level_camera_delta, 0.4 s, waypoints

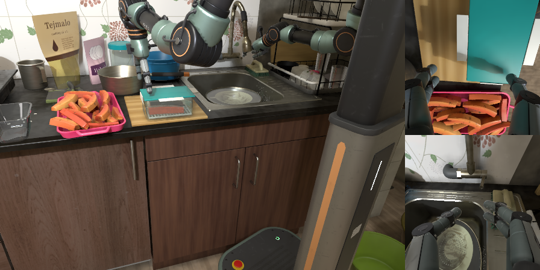R 238 298 1452, -36 56 75, 90 0 44, 40, tips 0 -29 145, 12 28 146, -12 28 146. L -184 302 971, 8 99 8, 32 4 -94, 123, tips 0 70 146, 12 -70 146, -12 -69 146. Base. Camera 1238, 1 46 89, 100 -3 0

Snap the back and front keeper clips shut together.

R501500500500500500501t500500500i500499500m500500500 L571511481492500509499t500501500i500500500m500500500 B500500500
